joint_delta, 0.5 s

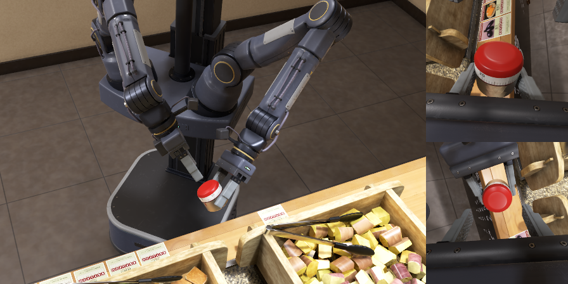R joints -47 54 -13 68 31 49 72, 485 248 174, 4 61 -79, 77 49 42, 77. L joints 79 27 60 123 -56 -2 138, 488 309 96, 75 -26 -61, -62 -61 -50, 61. Torso joints 462. Camera 1330 550 1135, -69 -21 -69, -35 93 7

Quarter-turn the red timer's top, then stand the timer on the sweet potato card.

R499526505489504484500500 L501500501500500500500484
